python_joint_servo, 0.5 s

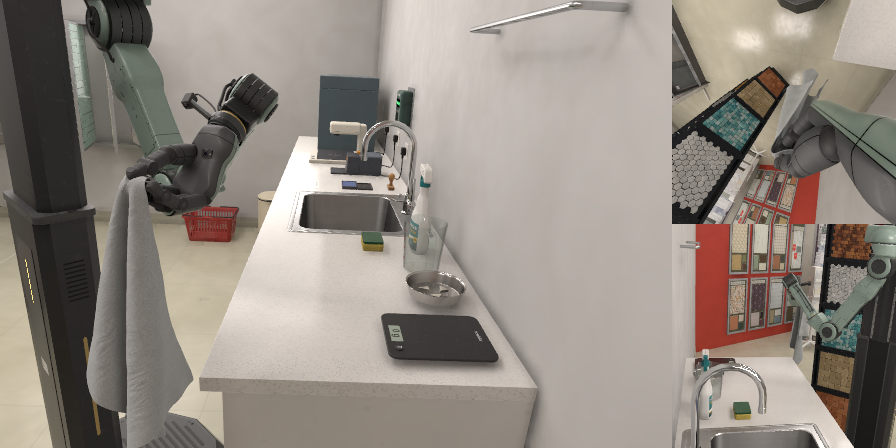R joints 87 26 111 -59 -106 -136, -129 -517 375, -96 -26 8, -7 -2 -100, 0, tips 18 46 149, 28 60 150, 5 59 150, -16 58 146. Torso joints 801. Camera -399 -1159 543, 69 65 -32, 69 -72 5
arm.servo_j([1.515, 0.454, 1.939, -1.028, -1.848, -2.373])
arm.gripper.move(0.000)
arm.move_thumb(0.018, 0.046, 0.149)
arm.move_index(0.028, 0.060, 0.150)
arm.move_middle(0.005, 0.059, 0.150)
arm.move_ring(-0.016, 0.058, 0.146)
torso.move(0.801)

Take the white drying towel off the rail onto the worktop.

arm.servo_j([1.567, 0.394, 1.756, -0.802, -1.861, -2.100])
arm.move_thumb(0.021, 0.062, 0.144)
arm.move_index(0.027, 0.051, 0.146)
arm.move_middle(0.005, 0.055, 0.148)
